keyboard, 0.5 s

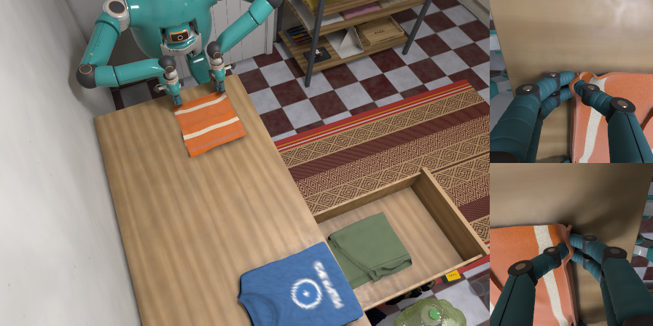R -334 1282 1068, 1 100 -3, -35 3 93, 0, tips 0 -10 145, 12 4 147, -12 5 147. L -145 1283 1147, 1 100 -2, 37 -2 -93, 0, tips 0 10 145, 12 -4 147, -12 -4 146. Base. Camera 2103, -2 86 50, 100 2 0

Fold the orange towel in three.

R> d1 r23 s4 L> d1 r23 s5 index 0 0 1
